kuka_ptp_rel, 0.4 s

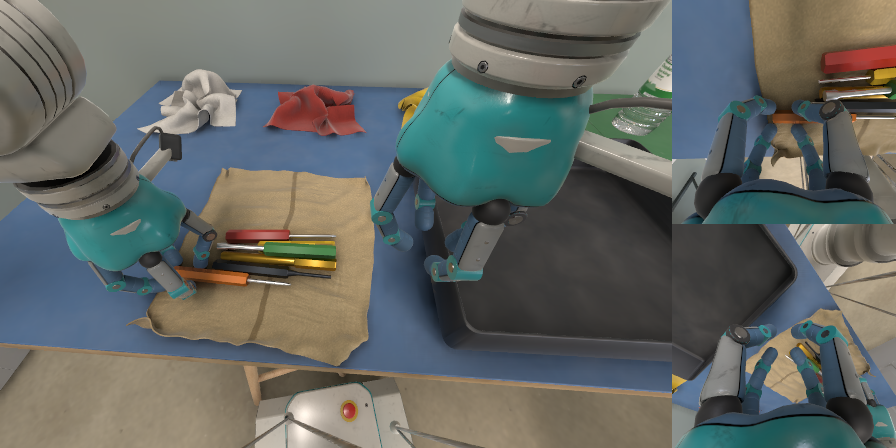R joints 69 37 -81 133 70 -88 28, 256 -105 108, 0 0 -100, 16 99 0, 27, tips 0 -20 123, 20 0 123, 0 20 123, -20 0 123. L joints 60 42 -86 118 -120 78 32, 314 144 15, 0 0 -100, 50 -86 0, 28, tips 0 21 123, 21 0 123, 0 -21 123, -21 0 123. Torso joints 490. Base. Head -9 52. Camera 151 -11 277, 61 -9 -79, -15 -99 0

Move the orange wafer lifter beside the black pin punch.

L: PTP_REL {A1 -0.04, A2 -0.06, A3 -0.03, A4 -0.14, A5 -0.05, A6 -0.06, A7 -0.06}
L: GRIP(19.3)
L: SET_thumb({thumb_x 0.0, thumb_y -5.1, thumb_z -0.3})
L: SET_index({index_x -4.8, index_y 0.0, index_z -0.2})
L: SET_middle({middle_x 0.0, middle_y 5.2, middle_z 0.0})
L: SET_ring({ring_x 5.2, ring_y 0.0, ring_z 0.0})
